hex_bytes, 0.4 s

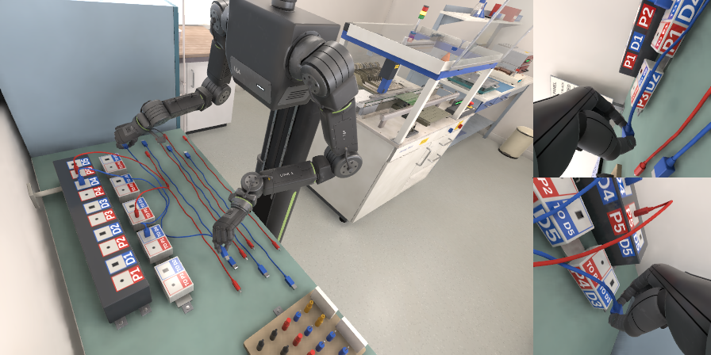R -397 655 843, -28 86 42, -80 3 -60, 3, tips 12 29 104, 13 52 105, 6 37 54, -9 35 49, -18 34 45. L 0 678 469, 9 80 -60, 71 37 60, 3, tips 13 -28 104, 13 -51 105, 5 -37 53, -8 -36 47, -18 -35 43. Base. Camera 743, 12 64 76, 98 -18 0

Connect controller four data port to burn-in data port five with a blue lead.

79692873E811A8D80FFFF800800800800800800800800800800800800800800800A408484D68C5B62715FFF8007EF8008058187F5800800800800800800800800800800800800
